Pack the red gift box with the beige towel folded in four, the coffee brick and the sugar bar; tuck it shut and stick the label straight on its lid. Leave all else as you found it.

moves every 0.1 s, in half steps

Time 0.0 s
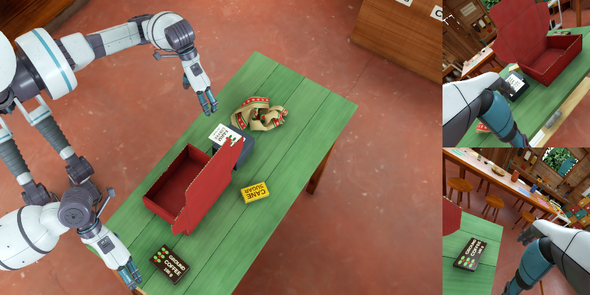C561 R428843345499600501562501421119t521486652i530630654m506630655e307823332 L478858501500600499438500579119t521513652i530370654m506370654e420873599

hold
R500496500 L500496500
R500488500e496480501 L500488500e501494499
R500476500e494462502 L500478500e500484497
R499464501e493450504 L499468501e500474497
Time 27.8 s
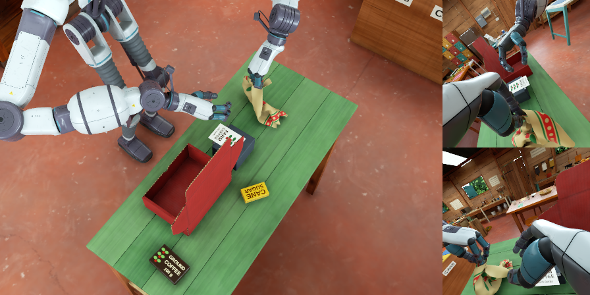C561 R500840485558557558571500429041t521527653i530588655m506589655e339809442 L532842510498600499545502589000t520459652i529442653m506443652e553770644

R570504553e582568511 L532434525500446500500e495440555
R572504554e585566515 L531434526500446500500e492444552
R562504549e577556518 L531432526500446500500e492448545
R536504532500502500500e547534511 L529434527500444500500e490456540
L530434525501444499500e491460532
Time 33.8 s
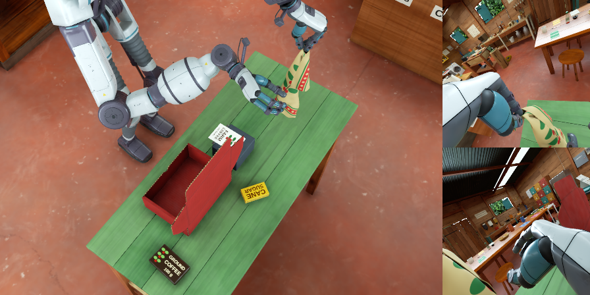C561 R551837484591537479486478403041t521527653i530588655m506589655e403865493 L568798510500600500400500501000t520458652i529442653m505443652e550736627

hold
L500498500
hold
hold
L501500499
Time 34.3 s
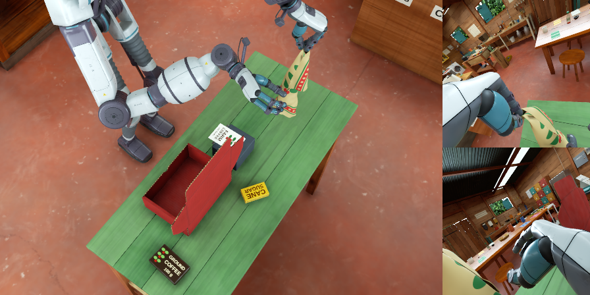C561 R551837484591536479486478403041t521527653i530588655m506589655e403865493 L569798510500600500400500501000t520458652i529442653m505443652e550736627

L501500499
hold
hold
hold
hold
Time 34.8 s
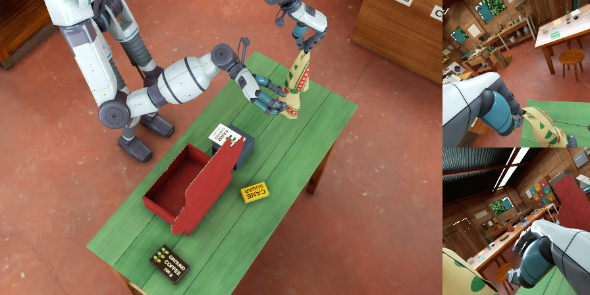C561 R551837484591536479486478403041t521527653i530588655m506589655e403865493 L569798510500600500400500501000t520458652i529442653m505443652e550736627

hold
hold
hold
hold
hold
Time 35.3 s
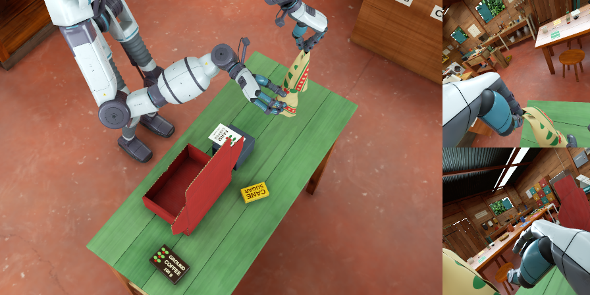C561 R551837484591536479486478403041t521527653i530588655m506589655e403865493 L569798510500600500400500501000t520458652i529442653m505443652e550736627

hold
hold
hold
hold
hold
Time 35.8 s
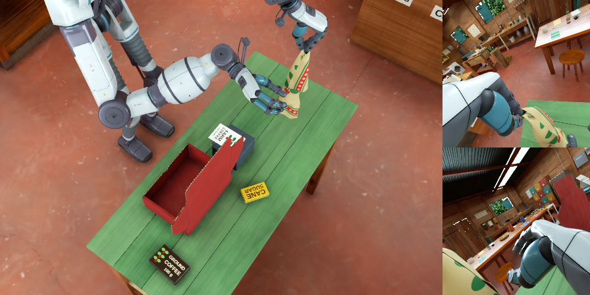C561 R551837484591536479486478403041t521527653i530588655m506589655e403865493 L569798510500600500400500501000t520458652i529442653m505443652e550736627

hold
hold
hold
hold
hold
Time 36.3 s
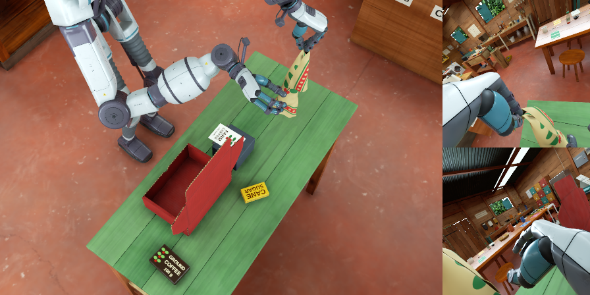C561 R551837484591536479486478403041t521527653i530588655m506589655e403865493 L569798510500600500400500501000t520458652i529442653m505443652e550736627

hold
hold
hold
hold
hold
